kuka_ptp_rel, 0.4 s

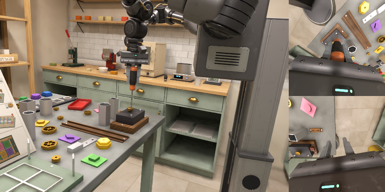R joints 111 44 -127 115 -64 5 -23, 471 -331 182, 0 0 -100, 0 -100 0, 37. L joints 109 -4 -104 115 -68 11 140, 379 -14 229, 0 0 -100, 93 37 0, 29. Torso joints 873. Base. Camera 161 867 388, 18 -95 -24, -98 -20 7

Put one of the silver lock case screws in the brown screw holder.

R: PTP_REL {A1 -2.09, A2 -2.90, A3 1.86, A4 3.26, A5 -0.23, A6 -2.30, A7 18.73}
R: GRIP(23.6)
L: PTP_REL {A1 4.63, A2 12.39, A3 -0.13, A4 6.54, A5 -0.60, A6 3.68, A7 -5.78}
L: GRIP(0.2)
